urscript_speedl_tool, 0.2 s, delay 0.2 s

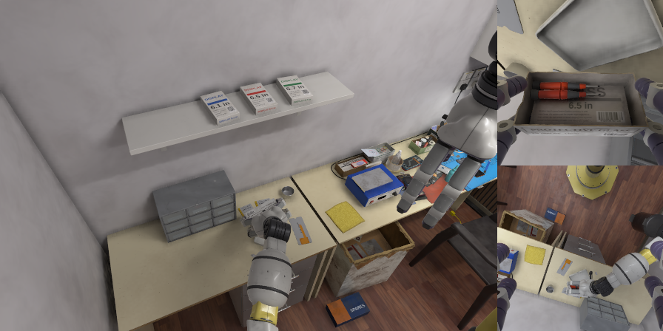R 456 555 488, 0 100 0, -71 0 -71, 202, tips 29 -117 235, 29 116 235, -29 116 235, -29 -116 235. L 83 1242 886, -9 69 71, -89 27 -38, 158, tips 29 93 235, 29 -91 235, -29 -91 235, -29 93 234. Camera 1345, 0 71 70, 100 -1 0

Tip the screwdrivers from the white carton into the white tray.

speedl(in_tool([0.000, 0.000, 0.000, 0.00, 0.00, 0.00]), a=5) # right
rq_move(0) # right
set_thumb([0.000, 0.000, 0.000]) # right
set_index([0.000, 0.000, 0.000]) # right
set_middle([0.000, 0.000, 0.000]) # right
set_ring([0.000, 0.000, 0.000]) # right
speedl(in_tool([-0.006, 0.005, -0.004, 0.15, -0.03, -0.14]), a=5) # left
rq_move(74) # left
set_thumb([0.000, 0.000, 0.000]) # left
set_index([0.000, 0.000, 0.000]) # left
set_middle([0.000, 0.000, 0.000]) # left
set_ring([0.000, 0.000, 0.000]) # left
